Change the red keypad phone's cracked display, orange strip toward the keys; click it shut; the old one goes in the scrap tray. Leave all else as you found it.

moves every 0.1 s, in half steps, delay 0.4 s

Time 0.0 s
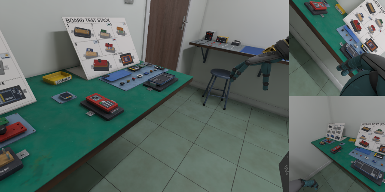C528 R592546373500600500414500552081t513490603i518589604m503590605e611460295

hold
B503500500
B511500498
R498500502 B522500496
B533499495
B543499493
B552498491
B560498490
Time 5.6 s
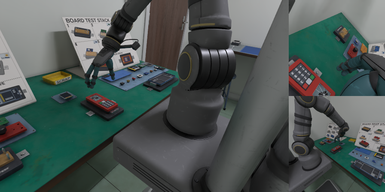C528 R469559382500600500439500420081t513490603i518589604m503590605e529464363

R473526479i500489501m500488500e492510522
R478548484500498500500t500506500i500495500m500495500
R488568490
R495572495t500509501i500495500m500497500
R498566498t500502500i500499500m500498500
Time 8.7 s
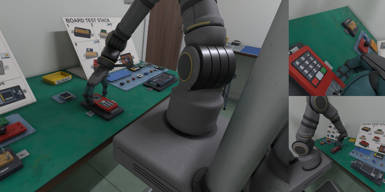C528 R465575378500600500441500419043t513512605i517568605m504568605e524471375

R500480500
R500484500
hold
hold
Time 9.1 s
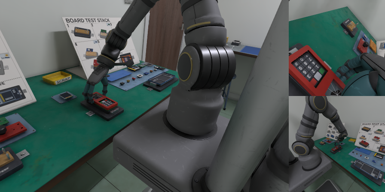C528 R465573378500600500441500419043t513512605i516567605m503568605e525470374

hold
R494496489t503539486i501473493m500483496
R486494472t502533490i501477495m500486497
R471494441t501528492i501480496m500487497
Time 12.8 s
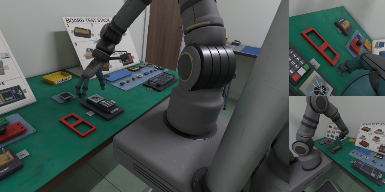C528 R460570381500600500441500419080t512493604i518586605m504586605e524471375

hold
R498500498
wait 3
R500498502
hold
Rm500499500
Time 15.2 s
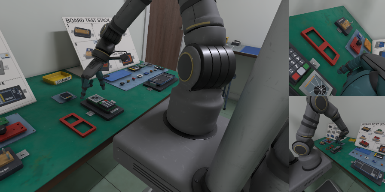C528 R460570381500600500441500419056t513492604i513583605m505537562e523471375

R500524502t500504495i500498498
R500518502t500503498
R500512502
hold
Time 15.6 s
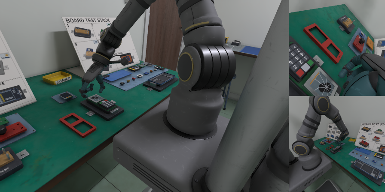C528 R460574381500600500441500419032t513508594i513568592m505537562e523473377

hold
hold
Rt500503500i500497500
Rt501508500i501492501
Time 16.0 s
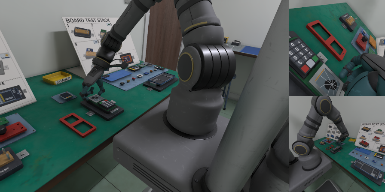C528 R460577381500600500441500419028t513512591i513567591m505537562e522474379

Rt501512500i501488501
Rt500505500i500497500
Rt499502499i500498498m500500499
Rt500502498m500500498
R498500500
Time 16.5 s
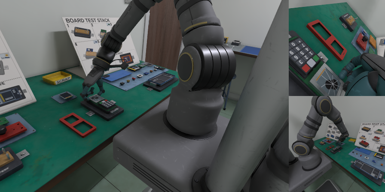C528 R460577381500600500441500419023t514515591i514563592m505537562e522474379

Rt500504499i500496499m500500498
hold
Rt500504499
Rt500505499m500500499
Rt500506499i501495499
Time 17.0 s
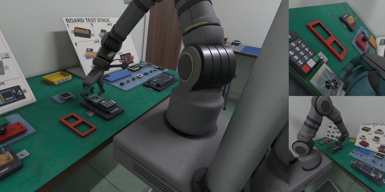C528 R460577381500600500441500419023t514515591i514563591m505537560e522474379

Rm500500498
hold
Rt500509498i501493498
hold
Rt500510497i501491497m500500499
hold
Rt500511497i501490497m500500498
hold
Rt501513497i502489497
hold
Rt501514496i502488496m500501499
R500500500
Rt501515495i502487495m500501498
hold
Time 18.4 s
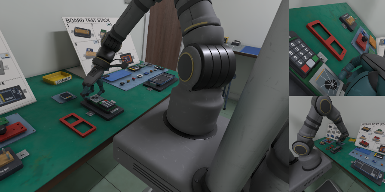C528 R460577381500600500441500419022t514515591i514562591m505537555e522474379

R500498500
R500496500
R500492500
R500488500
R500484500
R500484502
R504476509
R511470522
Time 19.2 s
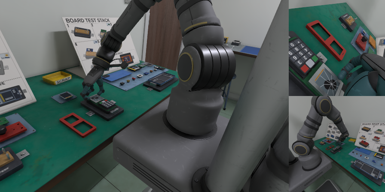C528 R460576381500600500441500419023t514515591i514562592m505538553e522474379

R527476552
R544488583
R555506607
R555522611
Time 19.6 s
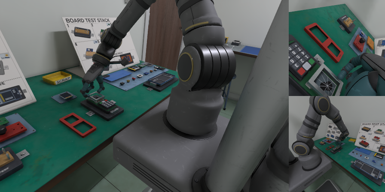C528 R460573382500600500441500419023t514515591i514563592m505538553e523473377

R544546585
R527564554
R513562524
R504548509
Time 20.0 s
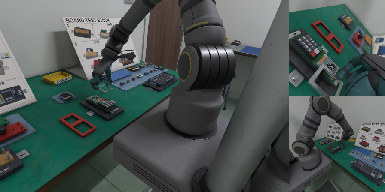C528 R467571395500600500441500419023t514515591i514563592m505538553e525473379

R500528502
hold
R500504500
hold
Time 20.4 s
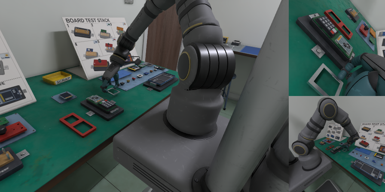C528 R472581404500600500441500419023t514515591i514563592m505538553e526480387

hold
R500498500t500508498i501492498
Rt499500500i500499500
Rt500499500i500501500
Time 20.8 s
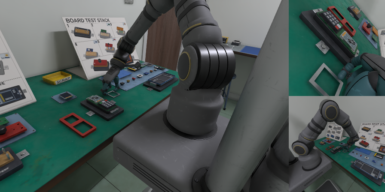C528 R472583404500600500441500419023t514515591i514563592m505538553e526482389

R500496502t500498500i500502500
R500488502t500497500i500503500
R500474500t500498500m500500501
R498454492m500499504
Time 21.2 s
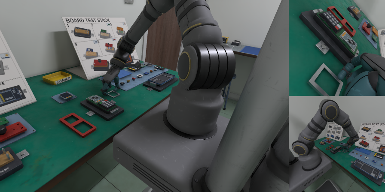C528 R472583404500600500441500419023t514515591i514563592m505538553e526482388

R494440481i499501500m500498506
R483446448m500499506
R471464418m500500505
R464484395
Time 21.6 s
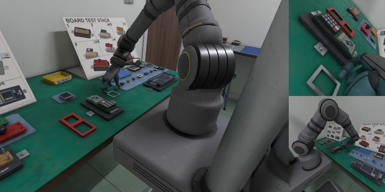C528 R472581404500600500441500419027t514512591i514565592m505538554e526481388

R464494393m500500502
R469500408
R478500431m500500501
R488500460
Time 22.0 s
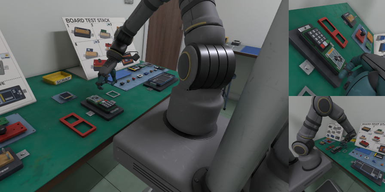C528 R469573395500600500441500419026t514512591i513566592m505537561e527475381

hold
hold
hold
hold
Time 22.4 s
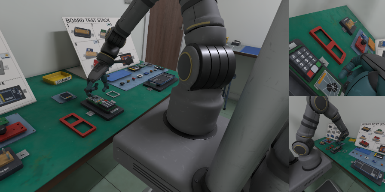C528 R464573381500600500441500419026t514512591i513566592m505537562e525471376

R498508500t499502499i500498499
R498518500t500504499i501496499m500500499
R498526500t499501499i500499499m500499500
R500526500t500504499i500496499m500500499
R500518502t500499500i500499500m500500501
Rt500502500i500496500m500500499
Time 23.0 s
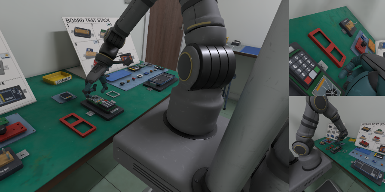C528 R463573379500600500441500419026t514513591i513566592m505537562e525471375

Rt500499501i499502501m500500501
R500500500i500502501
hold
Ri500502500
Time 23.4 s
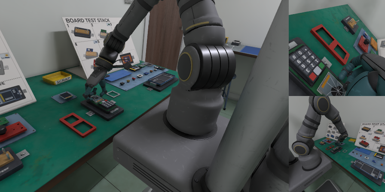C528 R463577379500600500441500419021t513516590i514562590m505536562e524473378

Rt501505500i501494500
Rt501511500i501489501
Rt501504500i500499500m500500499
Rt500503499i500498499m500500498
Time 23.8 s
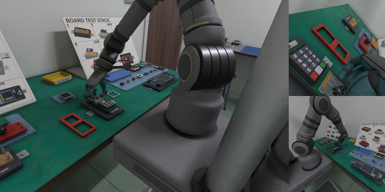C528 R463577379500600500441500419022t513515591i514563591m505536563e524473378

Rt500503498m500500497
Rt500504498i500496498
Rm500500497
hold
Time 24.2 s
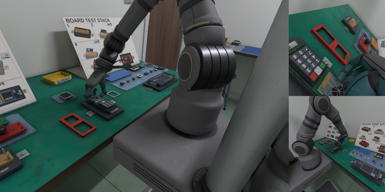C528 R463577379500600500441500419018t514518592i514560592m505537562e524473378

Rt501505499i501496499m500500498
hold
R500498502t501506499i501494499m500500498
R496488503500504500500
R491478508500510502500t501508498i501493498m500500497
R474478522498530502500
R455486538498550502500t500509497i501492497m500500498
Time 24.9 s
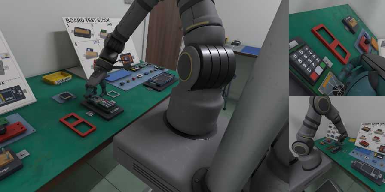C528 R463577379500600500441500419018t514518591i514560591m505537558e524473378

R441496551498566500500
R436500554498572500500m500501498
R434500554498574502500
R434500554500574502500
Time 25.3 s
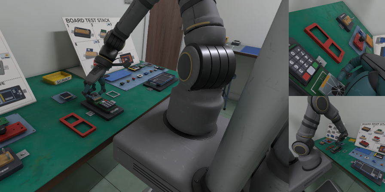C528 R461574381499600500434500425017t514518591i514560592m505537555e524472376

R434500554500574502500
R432500555500574502500
R432500555501576504500
R432500555501576504500
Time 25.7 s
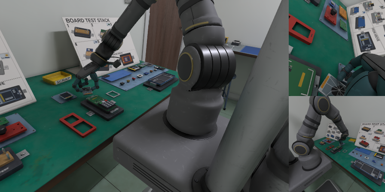C528 R451574390499600499410499456018t514518591i514560592m505538553e523473377

R432502555500576502500
R432502555502574502500
R432502555502574502500
R434502554502576502500
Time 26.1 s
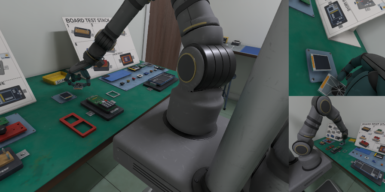C528 R440574399498600499400498496018t514518591i514560592m505538553e519474377

R434500554502576502500
R430496555502576502500
R428490558505574503500
R426486556507574503500
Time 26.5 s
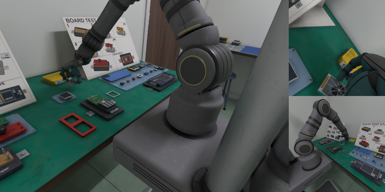C528 R429575408498600500407498537018t514518591i514560592m505538553e507476372

R425486554509574502500
R427490550506574501500
R433494542506568501500
R446500536504558501500
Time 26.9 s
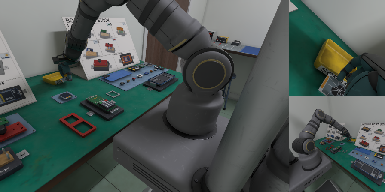C528 R419576417498600500431498572018t514518591i514560592m505538553e487486353

R466504523504538501500
hold
hold
hold
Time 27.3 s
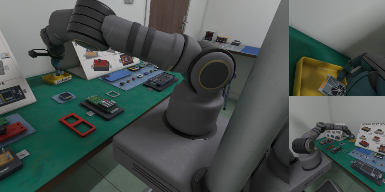C528 R408574426498600503465496593018t514518591i514560592m505538553e474510345

hold
hold
hold
R502500502
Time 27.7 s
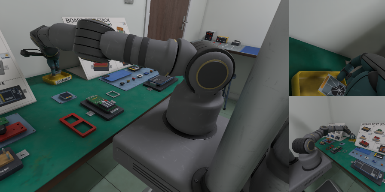C528 R404575428498600505476495597018t514518591i514560592m505538553e473519350

hold
R503498504
R502498502
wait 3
R500514502
R498528500500500498500
R498538500
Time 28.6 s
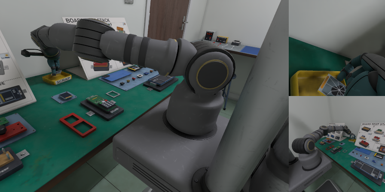C528 R405575428498600505476495597018t514518591i514560592m505538553e473519350

R500536500
R500524502
hold
R500504502
hold
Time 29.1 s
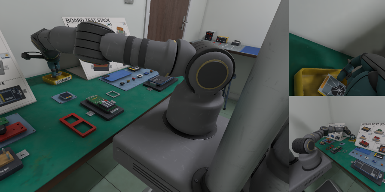C528 R404578428499600505476495597018t514518591i514560592m505538553e473521351

hold
R500498500t500504499i501496499
Rt499500500i500499500
R500496500t500499500i500501500
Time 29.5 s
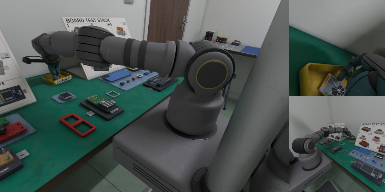C528 R404581428499600505476495597018t514518591i514560592m505538553e473522351

R502494502t500498500i500502500
R502484502t500497500i500503500
R502472500500498500500t500498500m500499503
R508464490498482500500i499501500m500500505
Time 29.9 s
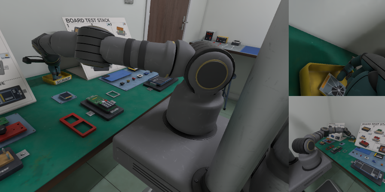C528 R404581428499600505476495597018t513518591i514560592m505538553e473522351

R516464478498464500500m500500505e505436454
R526474468498446500500m500500505
R532488459498434498500m500500505
R536498456500428498500m500499504
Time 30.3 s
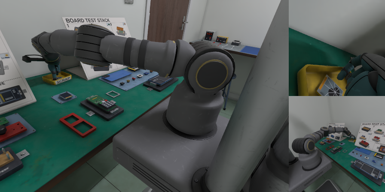C528 R404580428499600505476495597021t513516591i514563592m505537553e473521351

R537502454500424498500
R535500452500424498500m500500501
R535498452500424498500
R533496452500422498500
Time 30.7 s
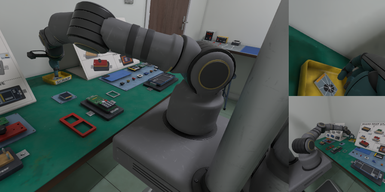C528 R407575424498600504453496588022t513516591i513563592m505537560e475509345

R532494455498422498500e568446584
R532494455498422498500e557466570
R532494455498422498500e546478554
R534496456498422498500e536488544
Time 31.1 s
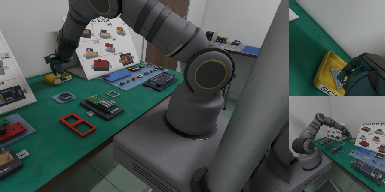C528 R413576416498600502421497562021t513516591i513563592m505537562e484490353

R534498456498424498500e525494534
R534500456498424498500e518500527
R534500456498424498500e511504522
R534500456498424498500e506506519
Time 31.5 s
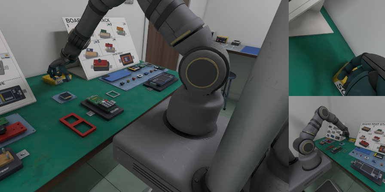C528 R418575408498600501403498523021t513516591i513563592m505537562e494482365

R536500456500424498500e501508514
R536502458500424498500
R536502456500424498500
R534500458499426496500
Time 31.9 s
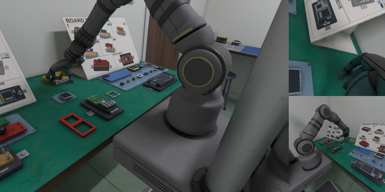C528 R423575400498600501402499480022t513516591i513563592m505537562e498481369

R529498461499434496500
R521500475500454498500
R512500487
hold
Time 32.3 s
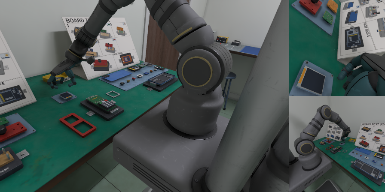C528 R428575392499600501419499441021t513516591i513563592m505537562e499482371

hold
hold
R500510500t500499500i500502500
R500520500
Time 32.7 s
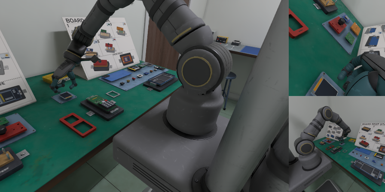C528 R432575387500600500440500420022t513516591i513563592m505537562e498484372

R500530500
R500532500
R500524500
hold
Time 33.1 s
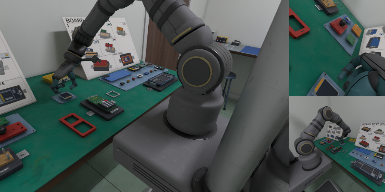C528 R432576387500600500440500420022t513515591i513563592m505537562e498484372

hold
hold
hold
Rt501506500i501494500
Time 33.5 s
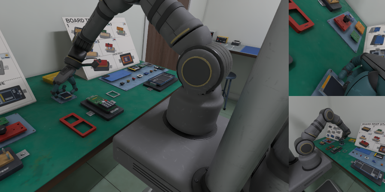C528 R432580387500600500440500420023t513515591i513565592m505537562e496486373

Rt501512500i501489500
Ri501488500
Rt500501499i500499499
Rt500502497i501498497m500500498
Rm500500497
Rt500505498i501495498
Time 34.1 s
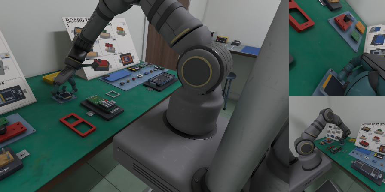C528 R432580387500600500440500420018t514519591i514560592m505537562e496486373

Rt500506499m500500497
Ri500494499m500500497
Rt501507498i501493498
Rt501508498m500500497
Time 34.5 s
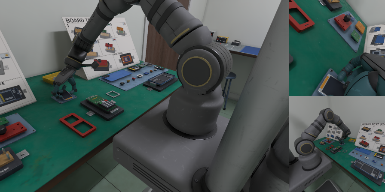C528 R432580387500600500440500420018t514518590i514560591m505537561e496486373

Ri501492497
R500498502
R500488500t500509497m500500498
R506476499
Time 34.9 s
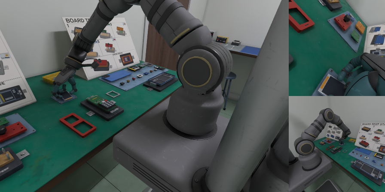C528 R432580387500600500440500420017t514519591i514560591m505537557e496486373

R527464494
R557460488m500501499
R590470481
R613482475
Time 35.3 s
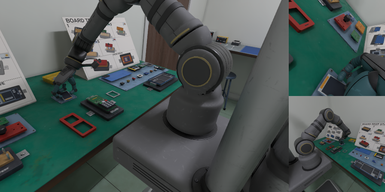C528 R432580387500600500440500420017t514519591i514560591m505537555e496486373

R623494473500498498500
R621498473
R600504478
R572506483
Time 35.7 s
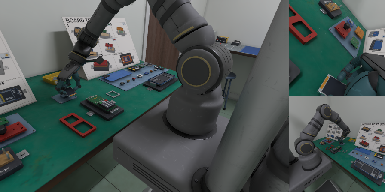C528 R439575385499600500440500420018t514519591i514560591m505538553e502479371

R541506490
R520504496
hold
hold
